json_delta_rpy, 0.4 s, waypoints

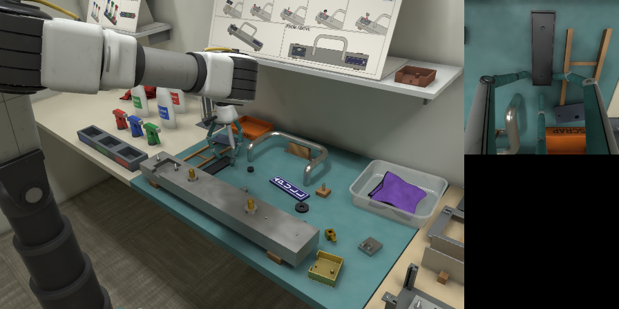R 609 -16 13, 0 0 -100, 53 85 0, 58, tips 0 -38 200, 27 19 201, -31 17 199. Base. Camera -146 -763 672, 61 59 -52, 66 -75 -8

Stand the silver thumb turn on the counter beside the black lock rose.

{"arm": {"position": {"x": -12.4, "y": -14.9, "z": 29.4}, "rotation": {"roll": -5.2, "pitch": 1.7, "yaw": -0.8}, "grip": 0.43, "thumb": {"thumb_x": 0.0, "thumb_y": -6.0, "thumb_z": -1.0}, "index": {"index_x": 11.6, "index_y": 3.3, "index_z": -1.6}, "middle": {"middle_x": -7.0, "middle_y": 4.0, "middle_z": 0.0}}}
